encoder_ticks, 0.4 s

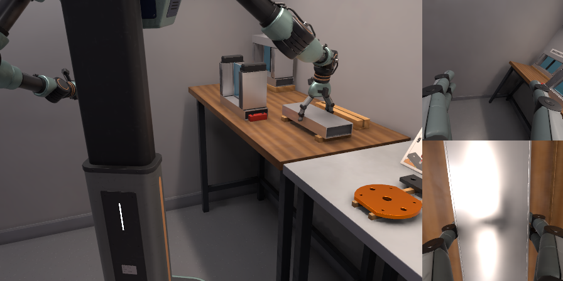R joints 6 47 59 57 -68 38, 426 -589 934, 16 8 -98, 45 -89 0, 107, tips 0 -63 147, 12 61 148, -12 61 148. L joints -47 25 113 58 17 74, 378 332 1057, 98 0 -20, 8 -94 34, 126, tips 0 75 145, 12 -74 147, -12 -74 147. Torso joints 936. Base. Camera -991 -405 1386, 92 15 -37, 15 -99 -4
2113,2578,2719,2695,1274,2477,107,0,-63,147,12,61,148,-12,61,148,1514,2330,3339,2708,2240,2894,126,0,75,145,12,-74,147,-12,-74,147,936,0,0,2048

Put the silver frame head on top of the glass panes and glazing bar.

2110,2590,2739,2701,1262,2491,92,0,-26,147,12,30,148,-12,31,149,1513,2332,3338,2706,2242,2899,126,0,75,145,12,-74,147,-12,-74,147,936,0,0,2048
